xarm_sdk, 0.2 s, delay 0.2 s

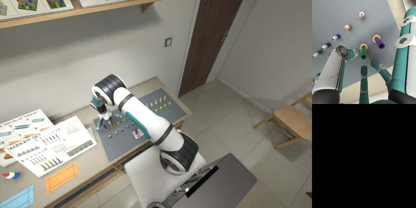R 627 214 112, -1 0 -100, 100 1 -1, 36, tips 0 -26 147, 111 -36 131, 15 21 146, -15 21 146, -112 -36 130. Base. Camera 6 148 1000, 50 -33 -80, -55 -84 0
arm.set_servo_cartesian([627.0, 214.4, 112.2, -179.6, 0.2, 90.3])
arm.set_gripper_position(193)
arm.move_thumb(0.0, -26.3, 146.9)
arm.move_index(110.9, -35.9, 131.0)
arm.move_middle(15.3, 20.7, 146.5)
arm.move_ring(-14.9, 21.2, 146.3)
arm.move_little(-111.8, -36.2, 130.2)
base.move(0.0, 0.0, 0.0)

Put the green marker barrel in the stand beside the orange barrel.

arm.set_servo_cartesian([627.4, 213.8, 98.8, -179.9, 0.0, 90.3])
arm.set_gripper_position(149)
arm.move_thumb(0.0, -20.3, 146.9)
arm.move_index(113.3, -36.8, 128.6)
arm.move_middle(12.3, 16.7, 146.5)
arm.move_ring(-12.9, 17.2, 146.3)
arm.move_little(-113.1, -36.5, 128.8)
base.move(-0.2, 0.2, 0.0)
